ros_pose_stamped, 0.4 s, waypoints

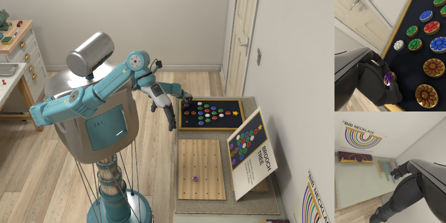R 505 56 621, 0 0 -100, 100 0 0, 96, tips 15 -12 123, 21 106 124, 4 106 125. L -27 632 23, 0 0 -100, 27 -96 0, 15, tips 17 -26 107, 17 -66 108, 7 -45 62. Base. Camera 1201 -436 1386, -61 45 -65, 61 79 -3
right_pose: {position: {x: 0.5048, y: 0.0558, z: 0.6207}, orientation: {x: -0.708, y: -0.707, z: 0.002, w: 0.001}}
right_gripper: {position: 0.0960}
right_thumb: {thumb_x: 0.0150, thumb_y: -0.0120, thumb_z: 0.1231}
right_index: {index_x: 0.0212, index_y: 0.1056, index_z: 0.1243}
right_middle: {middle_x: 0.0040, middle_y: 0.1063, middle_z: 0.1253}
left_pose: {position: {x: -0.0273, y: 0.6317, z: 0.0226}, orientation: {x: 0.991, y: 0.135, z: 0.000, w: 0.002}}
left_gripper: {position: 0.0146}
left_thumb: {thumb_x: 0.0174, thumb_y: -0.0259, thumb_z: 0.1069}
left_index: {index_x: 0.0175, index_y: -0.0659, index_z: 0.1078}
left_middle: {middle_x: 0.0067, middle_y: -0.0450, middle_z: 0.0625}
base: {forward: 0.0000, left: 0.0000, turn_left: 0.000}

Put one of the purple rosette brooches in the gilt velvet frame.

right_pose: {position: {x: 0.5050, y: 0.0562, z: 0.6205}, orientation: {x: -0.707, y: -0.707, z: 0.000, w: 0.000}}
left_pose: {position: {x: -0.0270, y: 0.6314, z: 0.0226}, orientation: {x: 0.991, y: 0.135, z: 0.000, w: 0.002}}
left_gripper: {position: 0.0166}
left_thumb: {thumb_x: 0.0174, thumb_y: -0.0240, thumb_z: 0.1068}
left_index: {index_x: 0.0175, index_y: -0.0670, index_z: 0.1078}
left_middle: {middle_x: 0.0067, middle_y: -0.0450, middle_z: 0.0624}
base: {forward: 0.0001, left: 0.0003, turn_left: 0.000}
